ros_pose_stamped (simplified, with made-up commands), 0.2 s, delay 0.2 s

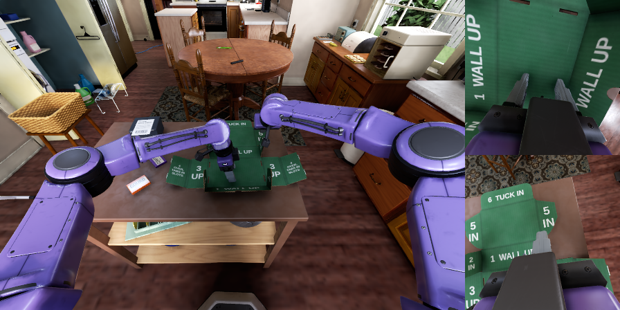R 717 -105 908, 60 2 -80, 5 -100 0, 0. L 552 19 817, 1 -21 -98, -100 -5 0, 56. Base. Head 2 46. Camera 126 3 1350, 70 2 -71, 3 -100 0
right_pose: {position: {x: 0.7167, y: -0.1052, z: 0.9078}, orientation: {x: -0.948, y: -0.023, z: -0.317, w: 0.005}}
right_gripper: {position: 0.0000}
left_pose: {position: {x: 0.5522, y: 0.0188, z: 0.8173}, orientation: {x: 0.721, y: -0.685, z: 0.079, w: 0.072}}
left_gripper: {position: 0.0557}
base: {forward: 0.0000, left: 0.0000, turn_left: 0.000}
head: {pan: 0.031, tilt: 0.799}

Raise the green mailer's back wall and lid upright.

right_pose: {position: {x: 0.7266, y: -0.1068, z: 0.9050}, orientation: {x: -0.942, y: -0.022, z: -0.334, w: 0.008}}
left_pose: {position: {x: 0.5513, y: 0.0167, z: 0.7983}, orientation: {x: 0.721, y: -0.685, z: 0.080, w: 0.076}}
base: {forward: 0.0001, left: 0.0000, turn_left: 0.000}
